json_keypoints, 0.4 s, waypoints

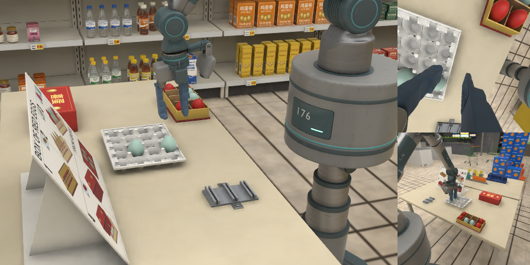R 487 -194 101, -13 5 -99, -91 39 14, 45. Base. Camera 1330 829 673, -60 -67 -43, -76 65 2
{"arm": {"points": [501.9, -199.6, 219.7, 516.2, -206.3, 96.4, 457.3, -181.1, 105.2]}, "base": [0.0, 0.0, 0.000]}

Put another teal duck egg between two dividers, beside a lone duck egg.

{"arm": {"points": [551.7, -160.4, 195.1, 566.7, -166.4, 71.9, 507.8, -141.2, 80.5]}}
